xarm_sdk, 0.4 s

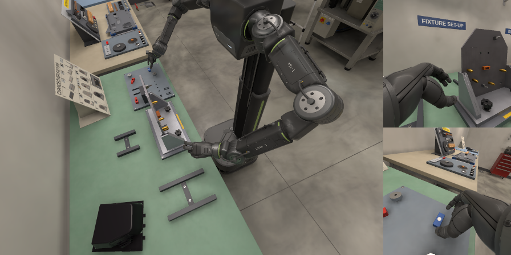R 455 -474 935, 47 5 -88, 4 -100 -3, 30, tips 13 10 104, 12 69 105, 5 36 62, -9 34 56, -18 33 50. L 445 313 1035, 30 -73 -62, -89 2 -46, 30, tips 12 -18 104, 20 -61 106, 5 -61 106, -8 -34 55, -18 -33 50. Base. Camera 522 691 1701, -14 -56 -82, -92 38 -11
right.set_servo_cartesian([454.9, -473.5, 934.7, -178.0, -28.1, 1.3])
right.set_gripper_position(320)
right.move_thumb(12.5, 9.6, 104.2)
right.move_index(12.3, 68.9, 105.2)
right.move_middle(5.3, 36.2, 62.4)
right.move_ring(-8.5, 33.5, 55.5)
right.move_little(-18.1, 32.9, 49.8)
left.set_servo_cartesian([445.4, 312.7, 1035.4, -143.5, -39.7, -116.9])
left.set_gripper_position(319)
left.move_thumb(12.3, -17.7, 104.2)
left.move_index(19.7, -60.6, 105.6)
left.move_middle(5.3, -60.5, 105.6)
left.move_ring(-8.0, -33.7, 55.5)
left.move_little(-17.7, -32.5, 50.1)
base.move(0.0, 0.0, 0.0)

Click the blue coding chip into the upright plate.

right.set_servo_cartesian([464.0, -475.0, 910.9, -178.0, -28.1, 1.8])
right.set_gripper_position(242)
right.move_thumb(12.6, 14.8, 104.2)
right.move_index(12.3, 63.6, 105.2)
right.move_middle(5.3, 36.8, 61.8)
right.move_ring(-8.6, 33.4, 55.6)
right.move_little(-18.0, 33.0, 49.7)
left.set_servo_cartesian([445.6, 312.7, 1035.5, -143.4, -39.7, -116.9])
left.set_gripper_position(320)
left.move_thumb(12.4, -17.4, 103.6)
left.move_ring(-8.0, -33.8, 54.9)
left.move_little(-17.5, -32.5, 50.2)
base.move(-0.1, 0.0, 0.0)
